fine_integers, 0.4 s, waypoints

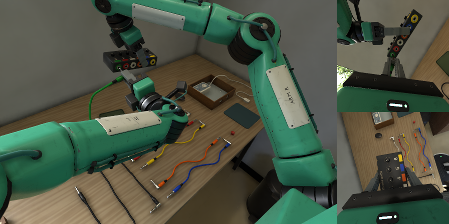R 685 -284 399, -7 -42 -91, -98 21 -2, 72. L 618 -181 398, 97 -22 3, -2 -24 -97, 12. Camera 224 149 735, 43 -61 -67, -75 -65 12
68531,-28404,39865,17489,-21707,4099,7194,61791,-18070,39837,-12654,12474,-15608,1195

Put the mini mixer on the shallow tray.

68512,-28382,39965,17497,-21717,4090,6178,63957,-18421,39913,-12569,12484,-15723,18
